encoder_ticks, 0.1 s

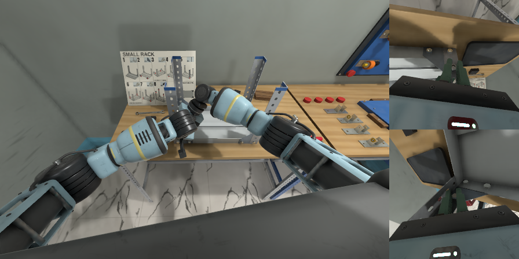R joints 81 12 -65 52 96 -75 -145, 578 -12 80, -13 61 -78, -14 -79 -60, 12. L joints 76 5 -76 84 29 -95 56, 541 -1 76, 47 14 -87, 17 96 24, 12. Torso joints 478. Base. Head -10 49. Camera 140 -13 577, 65 -11 -75, -17 -99 0
2968,2184,1305,2639,3138,1200,393,12,2917,2111,1188,3002,2381,963,2690,12,478,0,0,2048,1936,2602

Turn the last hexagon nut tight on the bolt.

2965,2185,1307,2644,3140,1204,392,0,2920,2104,1182,2995,2375,953,2687,22,478,0,0,2048,1934,2602
